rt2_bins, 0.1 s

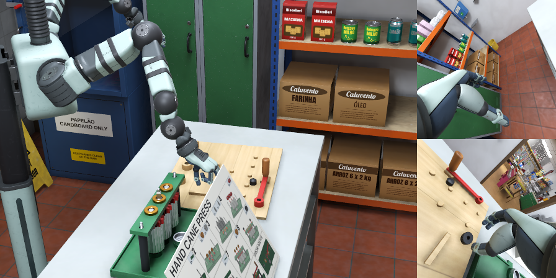R 419 -513 81, 0 0 -100, 72 -70 0, 43, tips 13 12 104, 20 67 105, 6 67 105, -8 34 56. L 490 276 246, 0 0 -100, -100 0 0, 81, tips 13 10 103, 18 -89 104, 3 -89 105, -11 -90 102. Base. Camera -88 -1901 1013, 31 83 -47, 93 -36 -3

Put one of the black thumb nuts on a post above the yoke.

0 128 128 125 128 128 128 118 128 128 128 128 128 128 128 128 128 128 128 128 128 128 128 128 128 128 0 128 128 128 128 128 128 128 128 128 128 128 128 128 128 128
